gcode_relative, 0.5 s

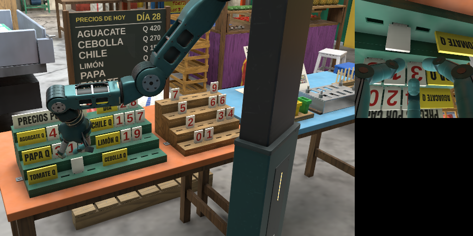R 452 287 123, 51 -8 -86, 58 77 28, 30, tips 0 -24 153, 20 12 153, -20 12 153. Base. Camera -473 965 709, 53 -75 -39, -81 -59 2

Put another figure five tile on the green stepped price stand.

G91 G1 X-4.3 Y-10.1 Z-10.5 A11.3 B10.6 C-27.3 S30.5
